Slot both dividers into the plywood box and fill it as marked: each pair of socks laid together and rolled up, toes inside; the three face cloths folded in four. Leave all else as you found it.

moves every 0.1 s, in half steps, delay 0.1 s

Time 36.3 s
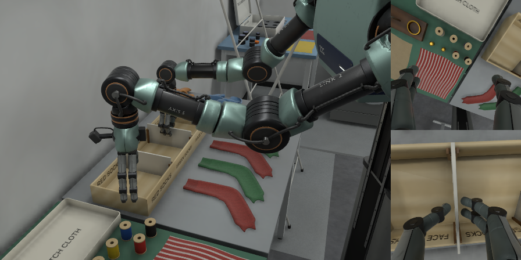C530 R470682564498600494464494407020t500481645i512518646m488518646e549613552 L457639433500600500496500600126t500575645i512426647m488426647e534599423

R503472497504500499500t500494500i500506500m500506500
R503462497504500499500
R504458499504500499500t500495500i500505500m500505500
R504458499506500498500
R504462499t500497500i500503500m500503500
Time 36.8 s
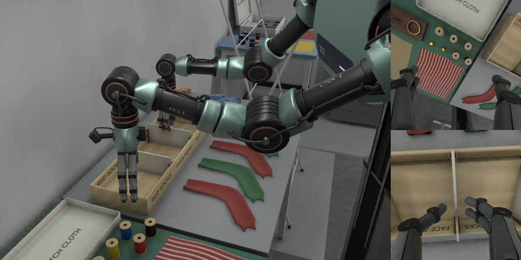C530 R470674564499600498464498407035t500474645i512525647m488525646e550613552 L457639433500600500496500600126t500575645i512426647m488426647e534599423

R503472497503500497500t500498500i500502500m500502500
R504482499
hold
hold
hold
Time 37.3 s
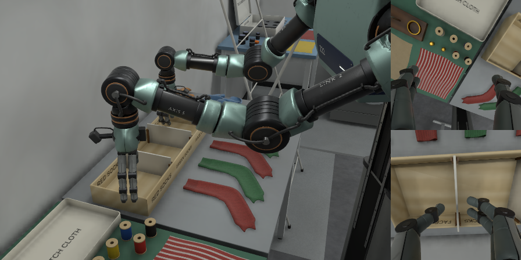C530 R471669564500600500464500407039t500471645i512528647m488528647e550612553 L457639433500600500496500600126t500575645i512426647m488426647e534599423

B497502501
B487506504
B473511508
B460517513
B452521515
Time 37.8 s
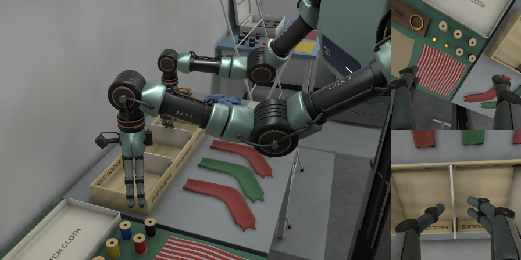C530 R476670559501600500465500406040t500471645i512528647m488528647e555613550 L463640428501600500495500600126t500575645i512426647m488426647e540600420

B448523516
B447522516
B454519515
B462516512
R494504502 B475511508
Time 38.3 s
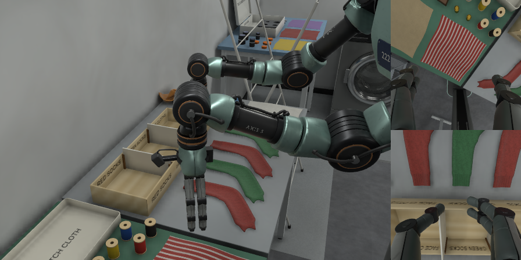C530 R501669540500600500471500404040t500471645i512528647m488528647e580612534 L497639407500600500489500599126t500575645i512426647m488426647e574599404

B490505504
R496502501500500500500
hold
hold
R507494499
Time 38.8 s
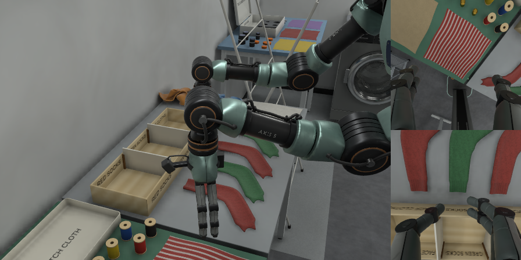C530 R501670538500600500472500404040t500471645i512528647m488528647e582612533 L498640406501600500488500599126t500575645i512426647m488426647e577599403

hold
hold
hold
hold
hold
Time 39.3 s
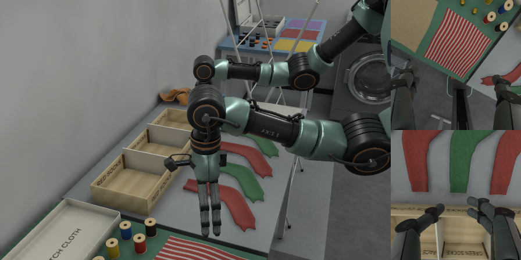C530 R503669538500600500472500404040t500471645i512528647m488528647e582613533 L500639406500600500488500599126t500575645i512426647m488426647e577599403

R498500488t500499500i500501500m500501500
R500502474500502500500t500496500i500504500m500504500
R496506457500504500500
R490510441500506500500t500496500i500504500m500504500
R484514430501506502500t500496500i500504500m500504500
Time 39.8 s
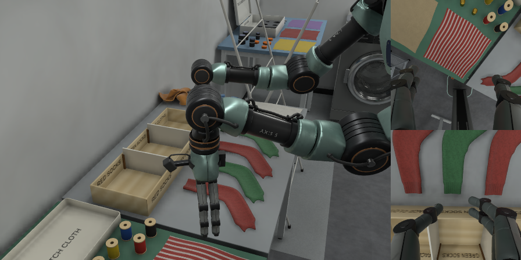C530 R501671532500600500470500405046t500468645i512531647m488531647e581613529 L500639406500600500488500599126t500575645i512426647m488426647e577599403

R482520424501506502500t500496500i500504500m500504500
R483522426500506500500t500495500i500505500m500505500
R487520431500506500500
R490522441t500496500i500504500m500504500
R493520457500502500500t500497500i500504500m500504500
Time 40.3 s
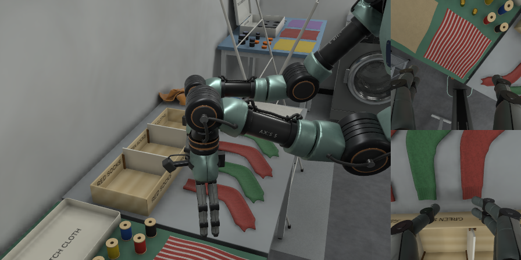C530 R496678511500600500465500406058t500462645i512537647m488537647e575613513 L499639406500600500488500599126t500575645i512426647m488426647e577599403

R496522467
R496524477t500498500i500503500
R499528483t500498500
R500530484t500498500i500502500m500502500
R502530483
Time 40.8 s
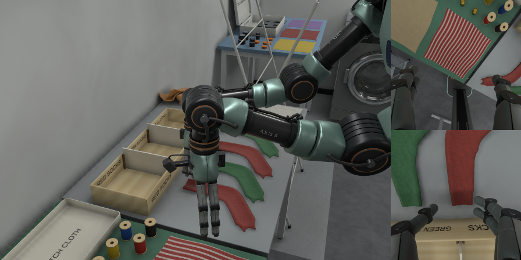C530 R494685505501600500464500407064t500459645i512540647m488540647e573612509 L499639406500600500488500599126t500575645i512426647m488426647e577599403

R501530486t500499500
R501528489t500499500
R501524492
R502516493
R503508495
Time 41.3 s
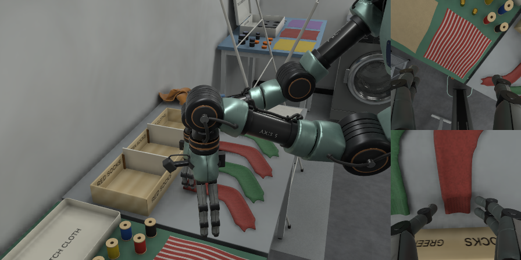C530 R494693502501600500464500407067t500457645i512541647m488541647e570609506 L499639406500600500488500599126t500575645i512426647m488426647e577599403

R503502497
hold
hold
hold
R503500500
R503506500
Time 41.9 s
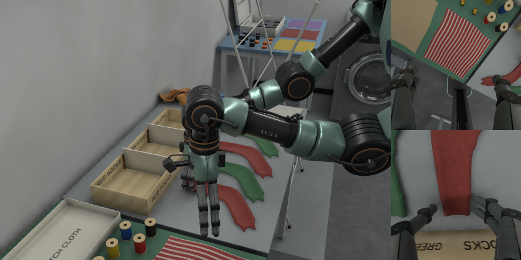C530 R494694502500600500464500407067t500457645i512541647m488541647e569608505 L499639406500600500488500599126t500575645i512426647m488426647e577599403

R503512500
R504514499
R503510497
R504508499
hold
